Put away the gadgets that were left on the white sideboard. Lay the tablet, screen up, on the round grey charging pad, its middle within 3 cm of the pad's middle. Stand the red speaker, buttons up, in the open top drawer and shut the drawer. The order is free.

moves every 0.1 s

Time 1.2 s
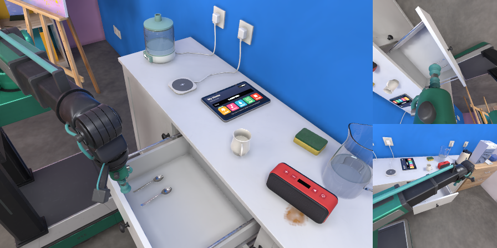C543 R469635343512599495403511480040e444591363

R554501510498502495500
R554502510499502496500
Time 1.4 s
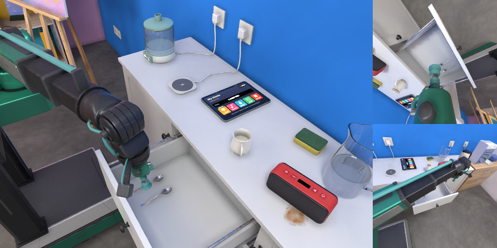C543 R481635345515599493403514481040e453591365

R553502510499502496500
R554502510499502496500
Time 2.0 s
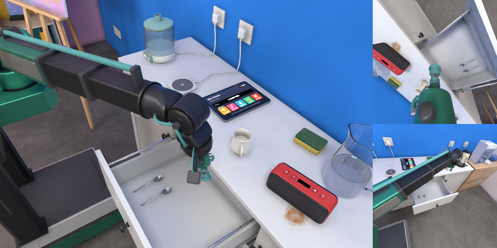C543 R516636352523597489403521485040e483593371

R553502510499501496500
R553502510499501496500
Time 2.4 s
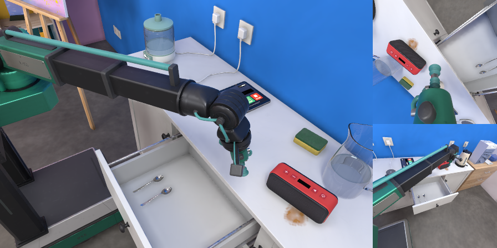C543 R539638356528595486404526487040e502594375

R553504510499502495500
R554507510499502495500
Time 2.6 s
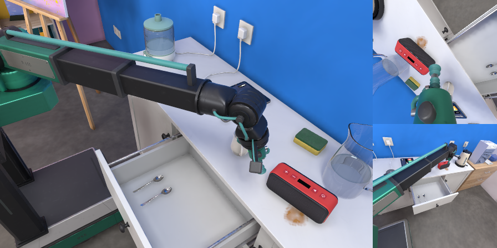C543 R551639358531594485405529489040e512595377

R553511510498502495500
R549514509500502500500
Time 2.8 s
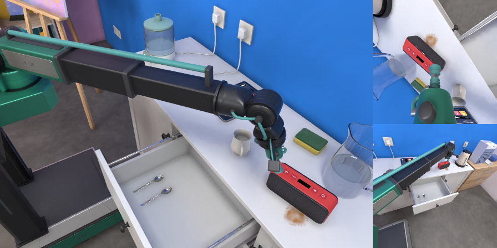C543 R562641360533593484406532490040e522598379

R542515508504501508500
R537516506507500514500
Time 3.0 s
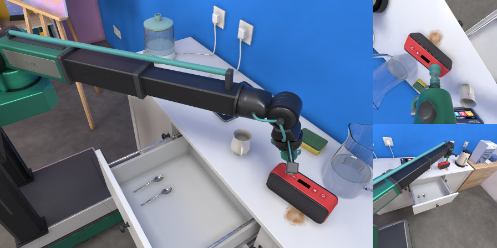C543 R571645362525596487403524491040e533600379

R533519506508500516500
R529520506508500516500
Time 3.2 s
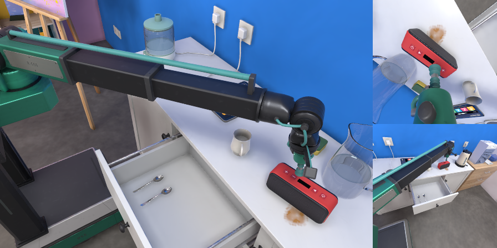C543 R578649363513599493401513492040e546602378

R523519505507500514500
R515514502505500510500
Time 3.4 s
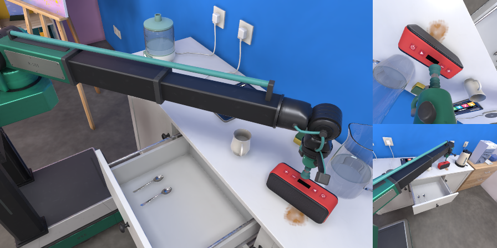C543 R582653364504600498400504493040e556605376

R509508502503500506500
R504504501502500503500
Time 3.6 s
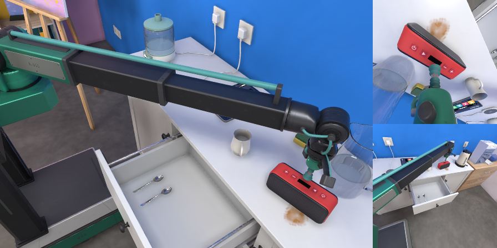C543 R584654364500600500400500493040e561607375

hold
hold
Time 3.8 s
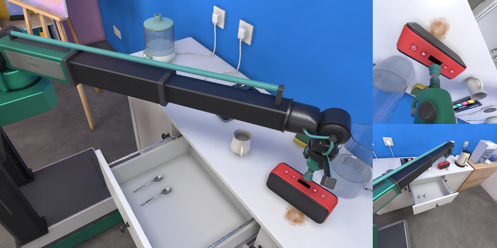C543 R584655364500600500400500493040e561607374

R500501500
R500508500
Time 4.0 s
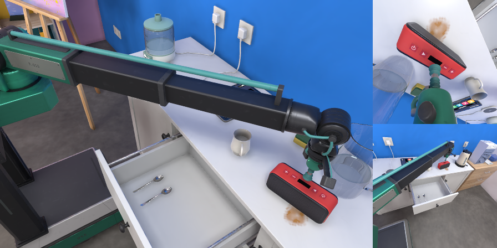C543 R584655364500600500400500493040e561607374

R499516500
R499516500
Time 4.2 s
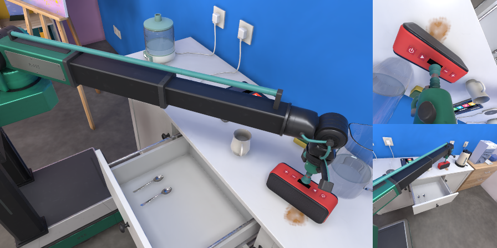C543 R584659364500600500400500493040e561610374

R499512500
R499509500
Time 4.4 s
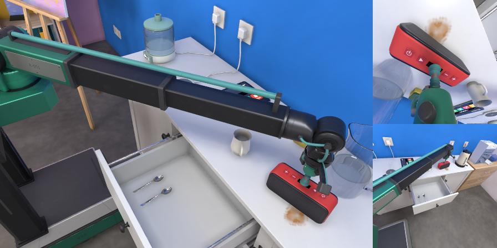C543 R583661364500600500400500493040e561613374

R499508500500500500460
R500505500
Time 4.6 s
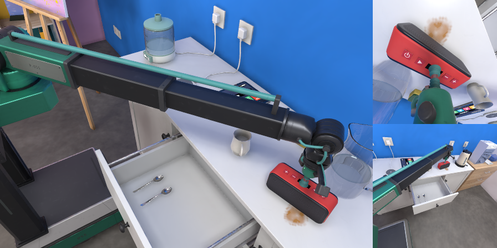C543 R583663364500600500400500493040e561614374

R500502500
hold
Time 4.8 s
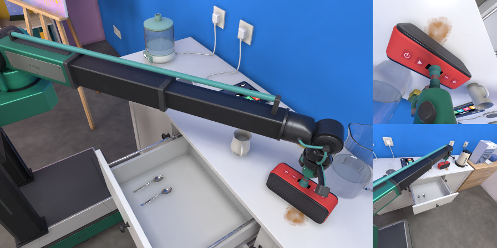C543 R583663364500600500400500493000e561615374

hold
hold
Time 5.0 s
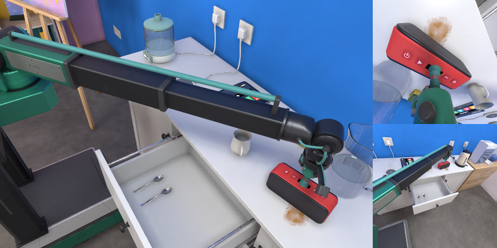C543 R583663364500600500400500493000e561615374

R500492500499500499500
R498482500499500497500
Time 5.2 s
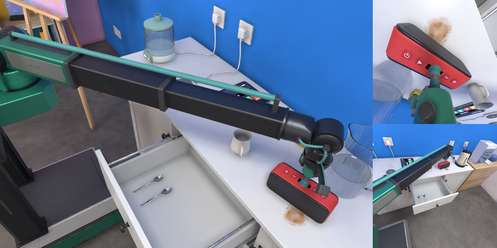C543 R583662364501600499400501493000e560614375

R490467501498501495500
R478457501497501493500
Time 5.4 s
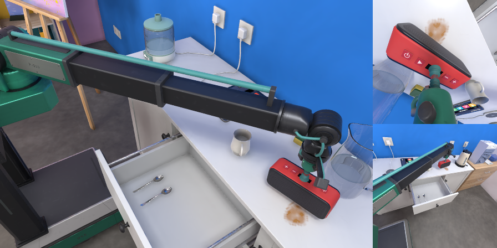C543 R581654364505600498400505494000e557609375

R462468502495502490500
R450486503494504488500
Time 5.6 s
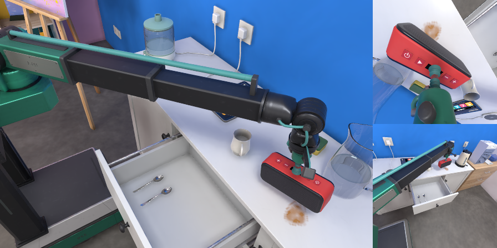C543 R572649365513599494401513495000e547602378

R443499504495504489500
R443504504495504490500
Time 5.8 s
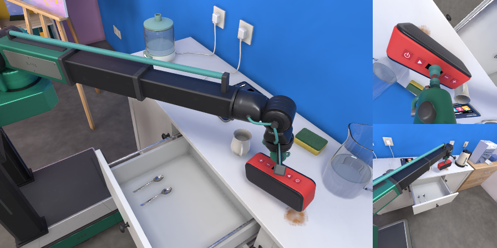C543 R560649365521597490402520497000e531603381

R444506504495504490500
R443506504496504491500
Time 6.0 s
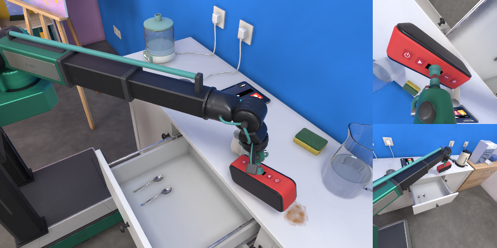C543 R547651366527595485404528500000e516606384

R443506504498503495500
R445506504500503499500
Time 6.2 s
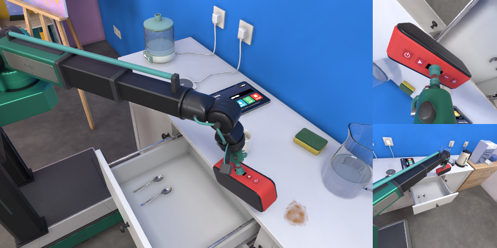C543 R535653367530594484405530501000e502608387

R445506504502504503500
R445507504503504504500
